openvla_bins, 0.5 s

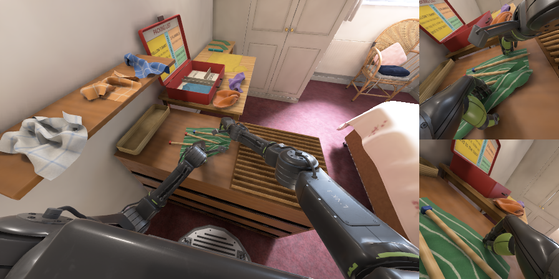R 72 -61 845, -17 34 93, -8 -94 33, 0, tips 13 44 125, 21 50 125, 4 50 126, -13 47 121, -28 49 109. L -25 82 724, 16 55 82, 19 80 -57, 46, tips 15 -16 124, 21 -77 125, 4 -77 125, -12 -78 122, -27 -80 109. Base. Head 12 50. Camera 1316, 0 -64 -77

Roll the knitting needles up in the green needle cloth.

128 128 128 128 128 128 0 128 128 128 128 128 128 128 128 128 128 128 128 128 128 128 128 128 128 128 128 128 82 128 122 128 128 135 128 128 135 128 128 135 128 128 136 128 128 128 128 128 128
